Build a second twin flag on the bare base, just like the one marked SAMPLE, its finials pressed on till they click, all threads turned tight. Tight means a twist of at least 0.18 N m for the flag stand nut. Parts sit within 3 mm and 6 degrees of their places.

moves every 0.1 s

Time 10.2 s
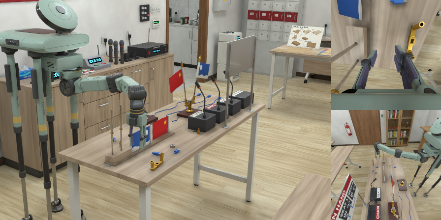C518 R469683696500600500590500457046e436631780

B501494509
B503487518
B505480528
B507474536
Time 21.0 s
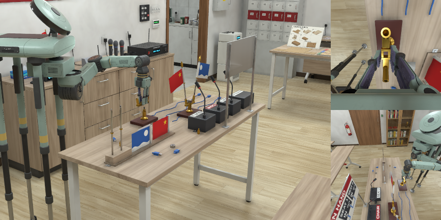C518 R468676844500600500583500444022e392629892

R509509496
R503510498
R501509500
R500509500
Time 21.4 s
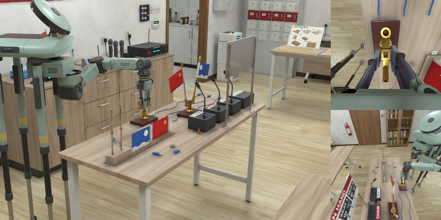C518 R470680844500600499583500445022e394631892

R500510500
R500509500
R500507500
R500504500
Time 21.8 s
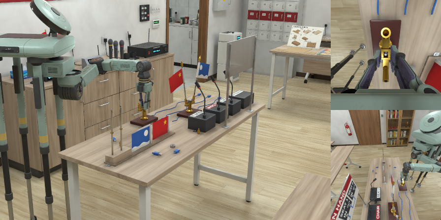C518 R470683844501600499583499445022e394632892

hold
hold
R500502501
R500501501
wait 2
R499501501
R499501500
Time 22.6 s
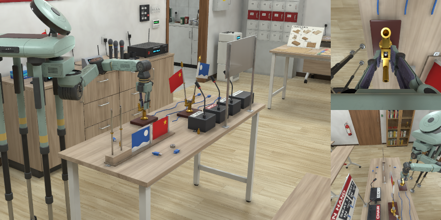C518 R470683844500600499583499445022e394632892

hold
R500501499
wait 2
R501501500
hold
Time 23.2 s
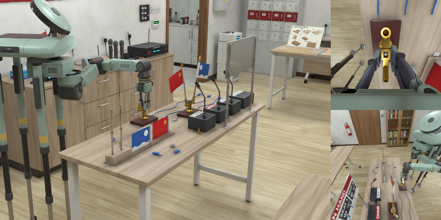C518 R470683844500600500583500445022e394632892

R501501501
hold
R500502501
R499503500
hold
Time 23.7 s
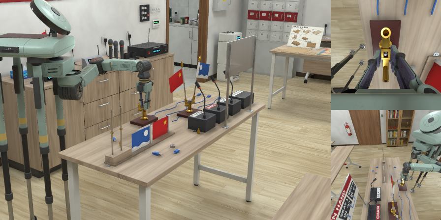C518 R470683844501600499583499445022e394632892

hold
R500502501
R500501502
hold
R499501501
